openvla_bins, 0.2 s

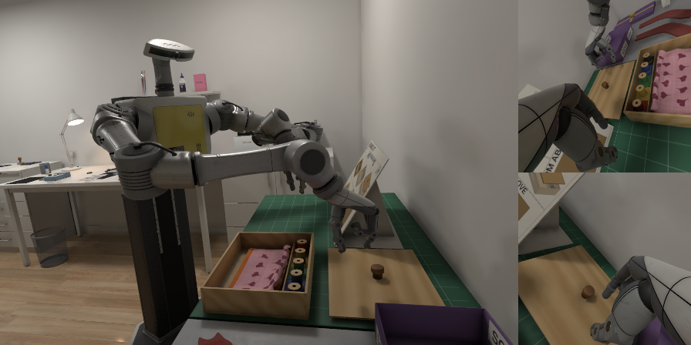R 213 160 698, 7 98 21, 99 -10 14, 27, tips 14 21 134, 16 81 135, 7 47 80, -11 43 71. L 118 48 985, 10 97 20, -50 -12 86, 17, tips 15 -27 134, 16 -75 135, 7 -46 79, -11 -43 71. Base. Camera 430, -8 -98 -21

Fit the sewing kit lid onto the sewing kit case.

158 132 143 128 128 128 66 128 128 128 128 128 128 128 128 128 128 128 128 130 123 141 128 127 130 43 128 128 128 128 128 128 128 128 128 128 128 128 128 128 128
